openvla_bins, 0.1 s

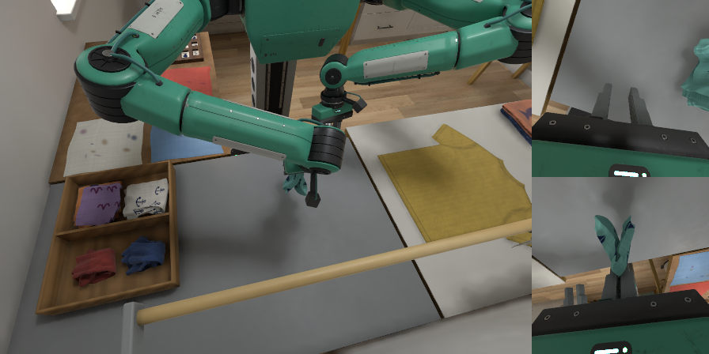R 87 -24 663, -10 12 99, -99 12 -11, 3. L 200 -115 774, 10 76 64, -91 33 -25, 26. Base. Camera 719, 3 -52 -85

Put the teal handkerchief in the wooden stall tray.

119 128 125 128 131 134 5 128 128 128 128 128 128 61 128 128 128
